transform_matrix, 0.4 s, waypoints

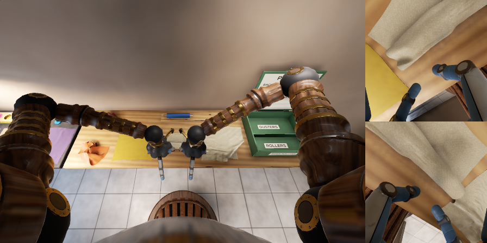R 425 -59 46, 9 0 -100, -11 -99 -1, 40, tips 0 -30 179, 146 0 158, 0 30 179, -146 0 158. L 425 126 46, 8 0 -100, 10 -99 1, 40, tips 0 30 179, 146 0 158, 0 -29 179, -146 0 157. Base. Head 0 56. Camera 108 1 871, 56 0 -83, 0 -100 0
right matrix: 0.990 -0.108 0.085 0.425 -0.109 -0.994 0.003 -0.059 0.084 -0.012 -0.996 0.046; gripper: 0.040; thumb: 0.000 -0.030 0.179; index: 0.146 0.000 0.158; middle: 0.000 0.030 0.179; ring: -0.146 0.000 0.158
left matrix: 0.991 0.101 0.083 0.425 0.102 -0.995 -0.001 0.126 0.083 0.010 -0.997 0.046; gripper: 0.040; thumb: 0.000 0.030 0.179; index: 0.146 0.000 0.158; middle: 0.000 -0.029 0.179; ring: -0.146 0.000 0.157
base: 0.000 0.000 0.000
head: -0.001 0.978

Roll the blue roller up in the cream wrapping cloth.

right matrix: 0.990 -0.108 0.086 0.441 -0.109 -0.994 0.004 -0.059 0.085 -0.013 -0.996 0.049; index: 0.145 0.000 0.158; ring: -0.146 0.001 0.158
left matrix: 0.991 0.102 0.086 0.442 0.102 -0.995 -0.002 0.126 0.085 0.011 -0.996 0.049; index: 0.145 0.000 0.158; ring: -0.146 0.000 0.158
